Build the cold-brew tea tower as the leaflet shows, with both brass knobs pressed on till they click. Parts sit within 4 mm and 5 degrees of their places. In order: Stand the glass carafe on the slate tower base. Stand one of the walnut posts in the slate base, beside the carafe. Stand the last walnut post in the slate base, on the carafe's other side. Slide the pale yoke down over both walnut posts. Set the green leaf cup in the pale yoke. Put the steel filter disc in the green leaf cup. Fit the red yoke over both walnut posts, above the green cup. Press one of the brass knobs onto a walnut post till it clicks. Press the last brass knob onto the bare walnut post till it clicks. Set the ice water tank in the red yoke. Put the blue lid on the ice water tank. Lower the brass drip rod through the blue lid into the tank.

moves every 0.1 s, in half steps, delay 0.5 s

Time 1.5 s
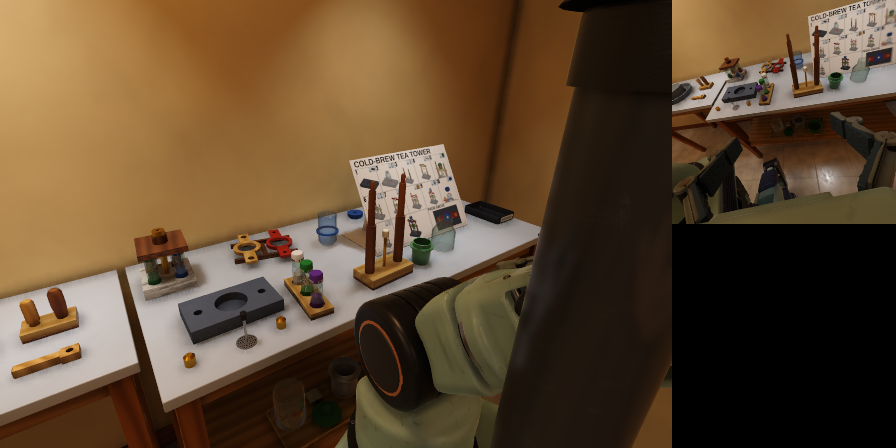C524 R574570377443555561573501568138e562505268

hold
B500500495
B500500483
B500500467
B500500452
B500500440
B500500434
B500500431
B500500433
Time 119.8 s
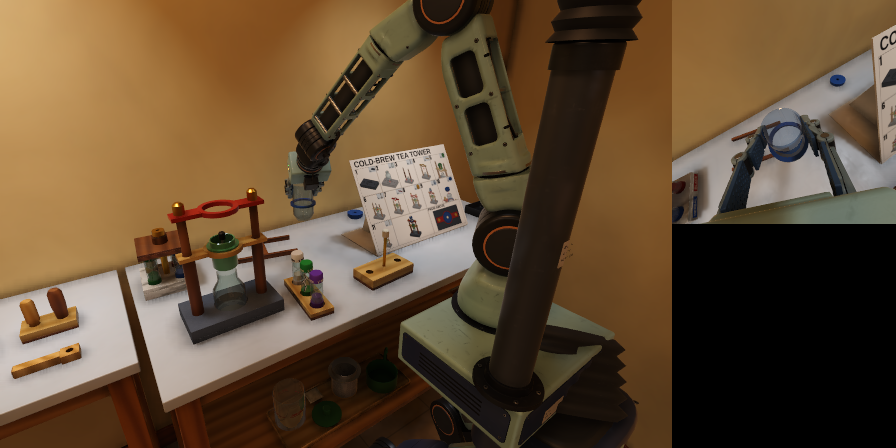C524 R472577490475563573595502530058e547479397

R448438424500478500500
R449440422500476502500
R449444418500476502500
R452448412500476500500
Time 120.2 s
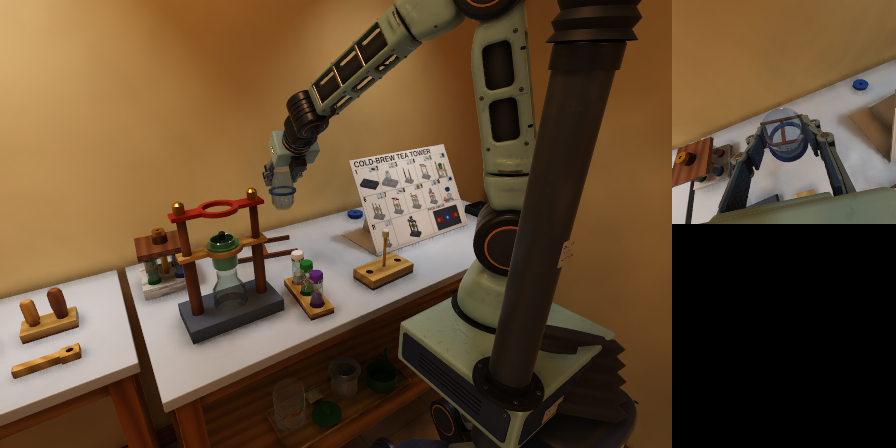C524 R460563474463563568589502546058e556477392

R457458406500476500500
R463470403500478500500
R472482410500480500500
R481496423500482500500
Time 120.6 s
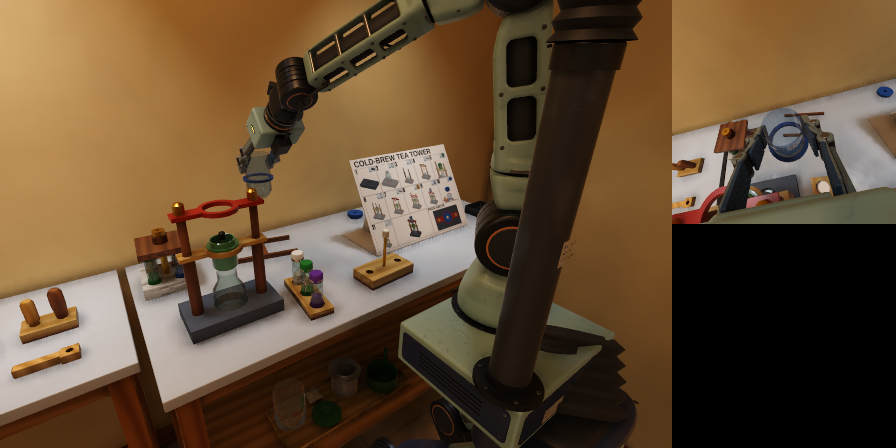C524 R449549457452563561580502560058e562476388

R489504442500486502500
R494504463500492502500
R498502480500494500500
R501502492
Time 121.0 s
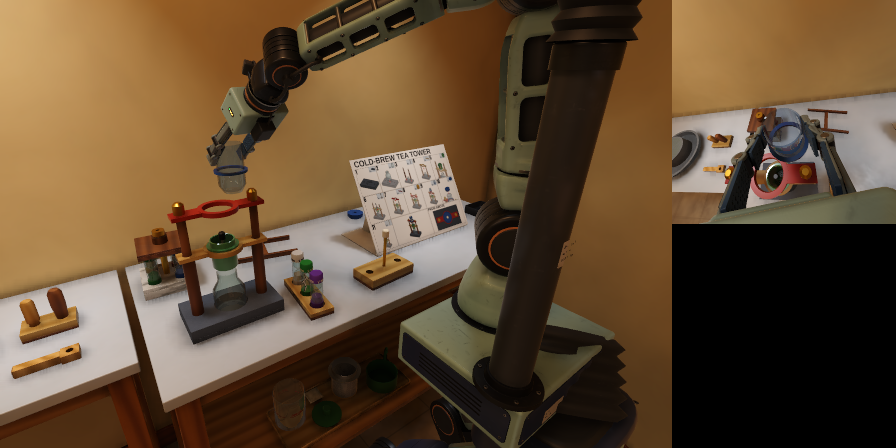C524 R441541437443563553569501573058e564475386

R500502498
hold
hold
hold
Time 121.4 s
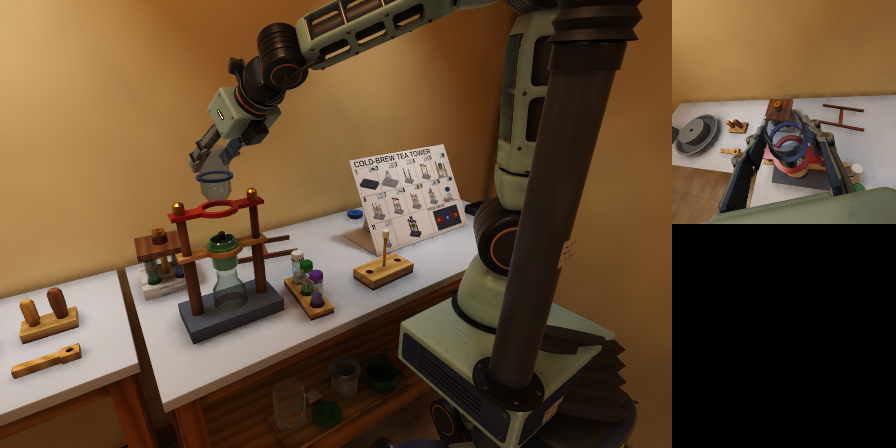C524 R438541426438562548562502579058e566475385

hold
R502504500
R502508500
R500512500
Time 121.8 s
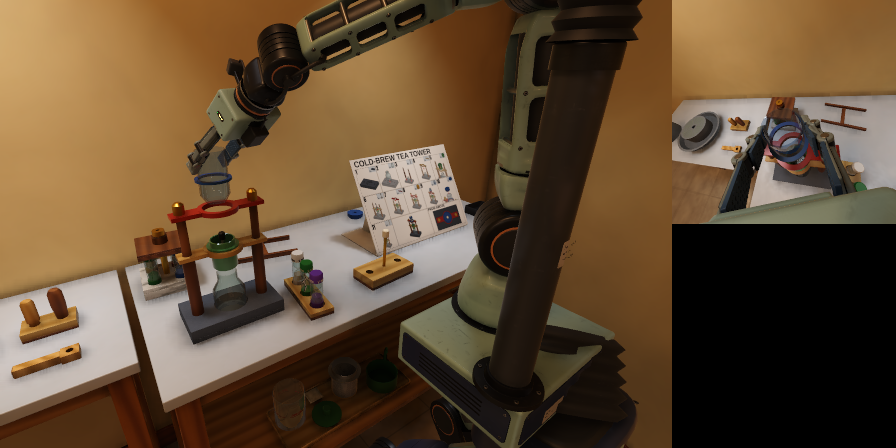C524 R438542425437562547561501579058e566475385

R500516500
R500520500
R502524500
R500534500
R500540500
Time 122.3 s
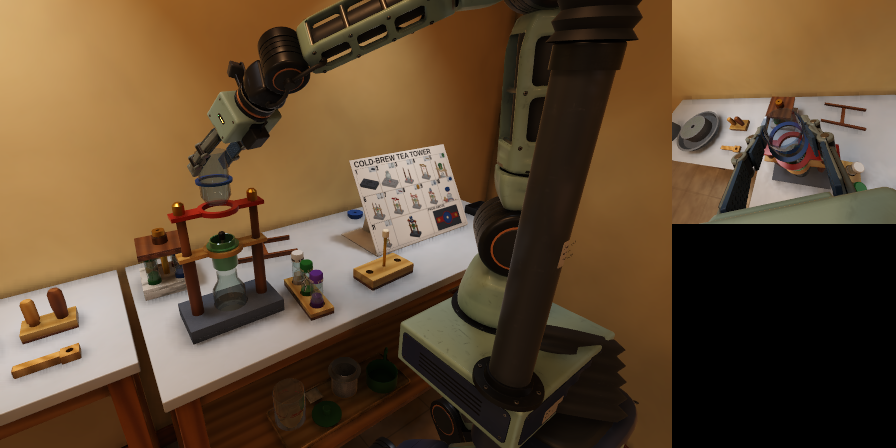C524 R438543425438562547561501579058e566475385

R500538500
R500528500
R500518498
R500510500
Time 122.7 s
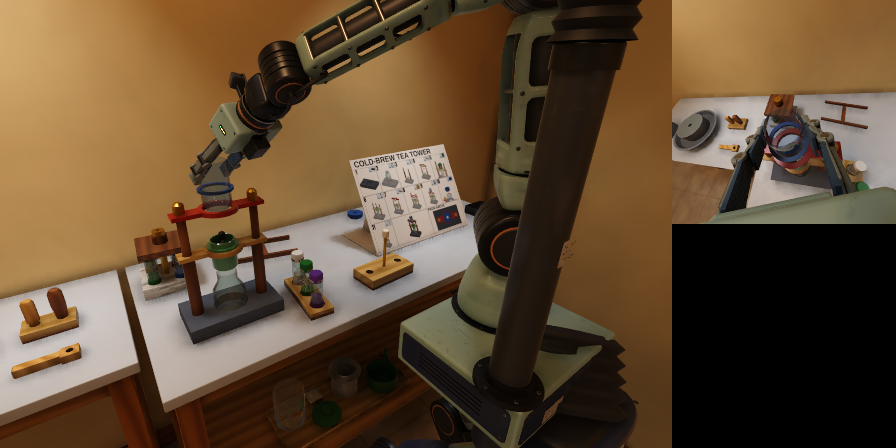C524 R438549425437562547561502579058e564475385

R500504500
hold
hold
R500502500500500500511
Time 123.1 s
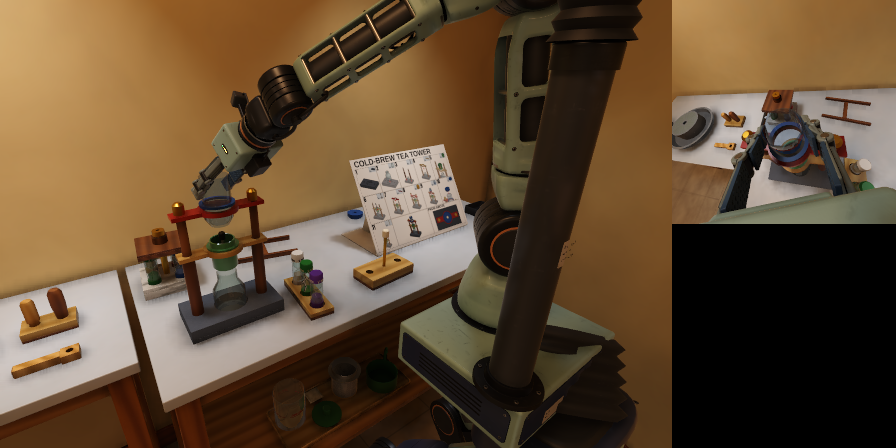C524 R438556425438562547561502579058e561476386

hold
hold
hold
R504494496
R511488491
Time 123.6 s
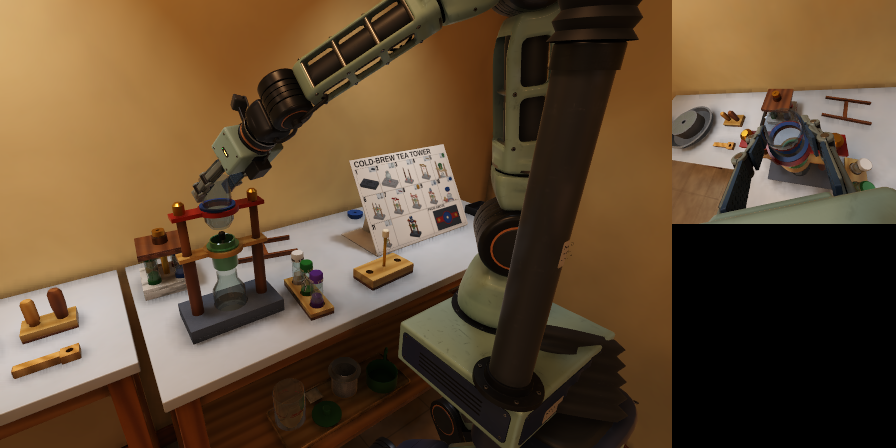C524 R438556425438562547561501579058e561476386

R522476482
R535462472
R549456476500502500500
R557462493500506500500
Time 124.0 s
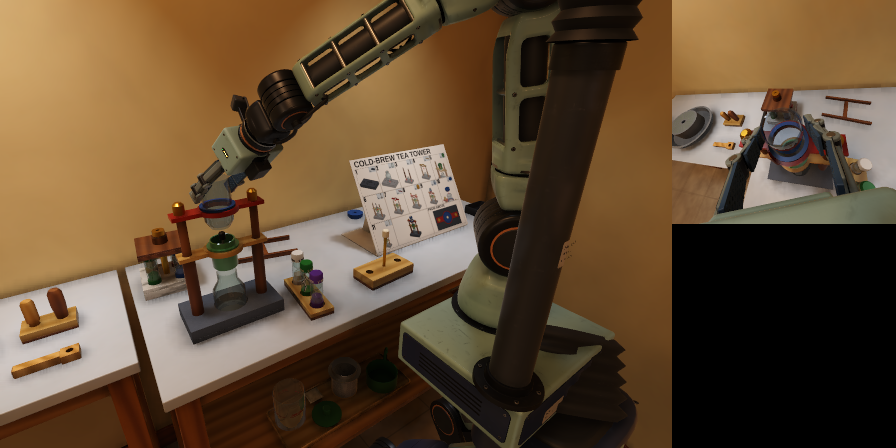C524 R438556425438562547561501579069e561476386

R562478521500510500500e559502497
R566492554500514500500
R565506580500520500500
R558514593500526500500
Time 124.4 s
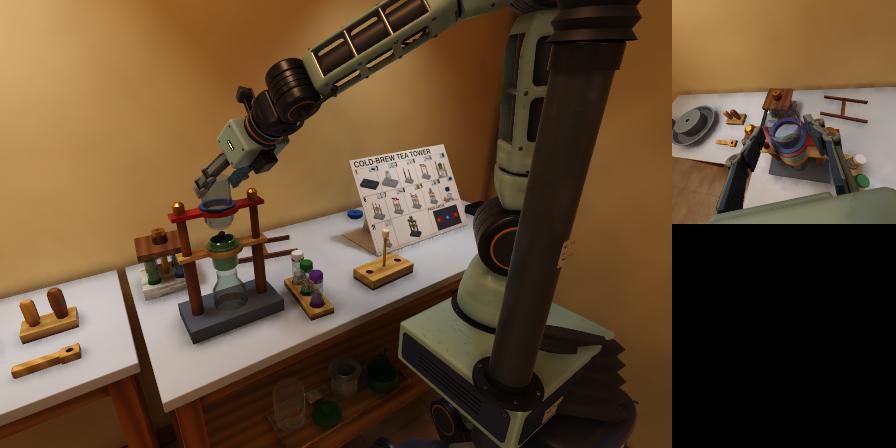C524 R444550420437562547561501579069e572475383

R549520598500528498500
R542526604500528498500
R536530605502528500503
R530532604502530500500
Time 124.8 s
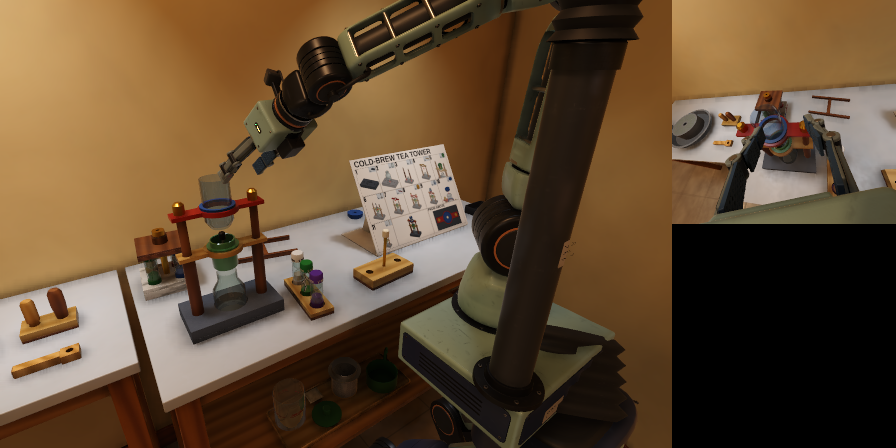C524 R458546427441562552567502574069e582476382

R524534603502530500503
R520536603502530500500
R516536603502532500503
R514538604502532500500
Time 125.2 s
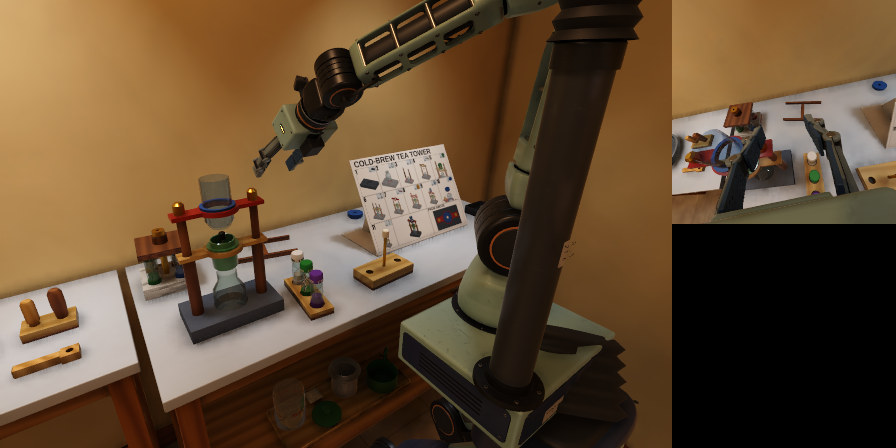C524 R469551449453562563581502559069e578475382

R510540604502532500503
R508542604502532500500
R506544605502534500500
R504544603504534500500
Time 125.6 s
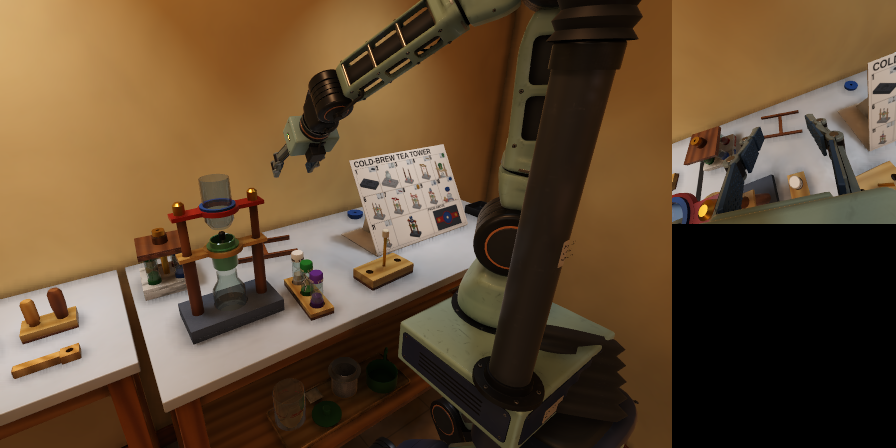C524 R474559472468562572592502539076e563475389

R502546601504532500500
R502548601502532500500
R503550599502532502500
R505552599502532502500e424574564
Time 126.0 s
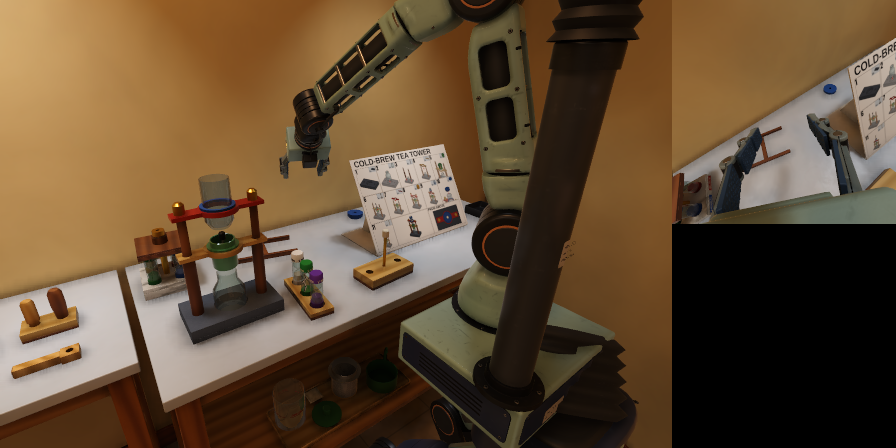C524 R476568495487562577599501516080e545480400

R507554595502530500500
R511556596502530500500
R517560593502528500500
R526562590504528500500
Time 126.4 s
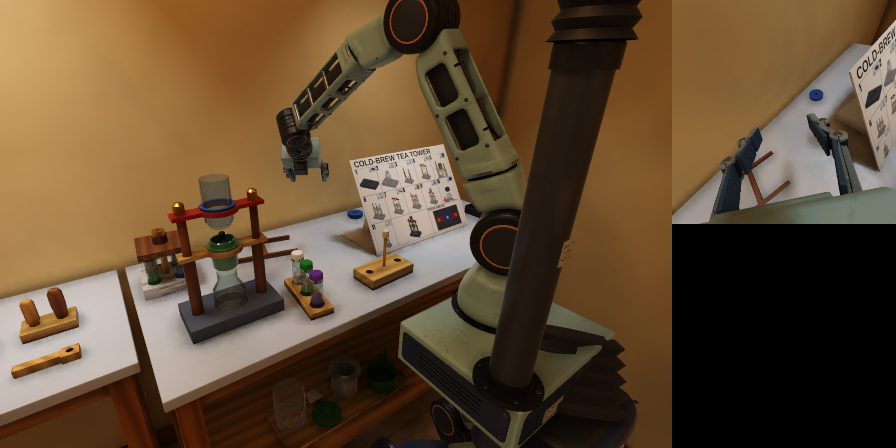C524 R478578517507561579600502490080e527492415

R535560583504528500500
R546562576502528500500
R558560569502526500500
R569558560502524500500
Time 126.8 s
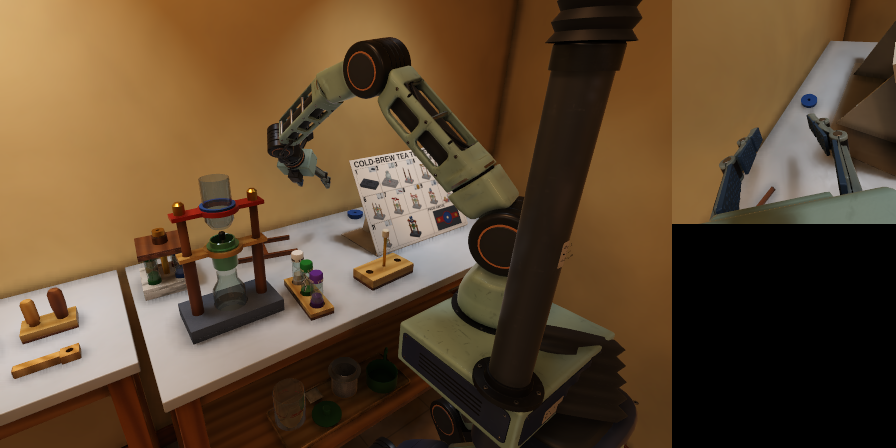C524 R480590539525561575594502467080e515511431

R573550551502522500500
R570542538502520500500
R558532525502514500500
R545522515500510500500
